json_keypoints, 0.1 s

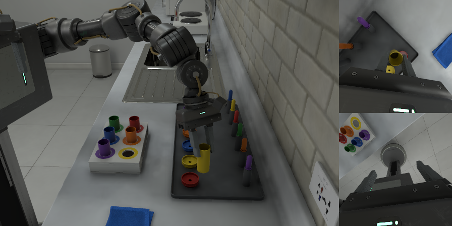R 296 -113 342, 0 0 -100, 0 -100 0, 110. L 721 94 112, 26 -22 -94, -64 -77 0, 34. Base. Camera 909 -556 606, -35 80 -49, 92 40 -2
{"right": {"points": [296.2, -113.7, 461.9, 296.1, -48.5, 342.0, 296.0, -178.5, 341.7]}, "left": {"points": [689.1, 119.4, 224.4, 703.5, 72.9, 111.5, 737.8, 114.1, 111.7]}, "base": [0.0, 0.0, 0.000]}

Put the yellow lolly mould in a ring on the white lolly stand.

{"right": {"points": [295.8, -113.4, 462.0, 295.8, -48.2, 342.1, 295.7, -178.2, 341.9]}, "left": {"points": [629.5, 116.4, 248.3, 644.4, 70.9, 135.4, 677.0, 109.9, 135.4]}, "base": [-0.2, 0.0, 0.000]}
